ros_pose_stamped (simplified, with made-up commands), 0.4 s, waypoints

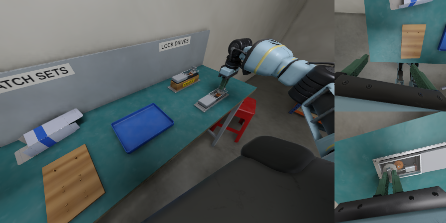R 550 -583 63, 2 0 -100, -18 98 0, 11. L 402 339 274, 0 0 -100, 0 -100 0, 110. Base. Head -28 46. Camera 205 -37 429, 62 -32 -72, -46 -89 0
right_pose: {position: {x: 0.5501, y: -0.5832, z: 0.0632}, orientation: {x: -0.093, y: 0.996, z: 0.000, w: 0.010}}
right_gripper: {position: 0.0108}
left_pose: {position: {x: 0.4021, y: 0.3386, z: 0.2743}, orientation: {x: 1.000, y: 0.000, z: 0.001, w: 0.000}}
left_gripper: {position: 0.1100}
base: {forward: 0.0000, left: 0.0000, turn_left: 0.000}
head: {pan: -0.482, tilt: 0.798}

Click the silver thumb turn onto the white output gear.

right_pose: {position: {x: 0.5506, y: -0.5846, z: 0.0592}, orientation: {x: -0.089, y: 0.996, z: 0.002, w: 0.006}}
right_gripper: {position: 0.0247}
left_pose: {position: {x: 0.4030, y: 0.3382, z: 0.2733}, orientation: {x: 1.000, y: 0.000, z: 0.000, w: 0.000}}
base: {forward: 0.0000, left: 0.0001, turn_left: 0.000}
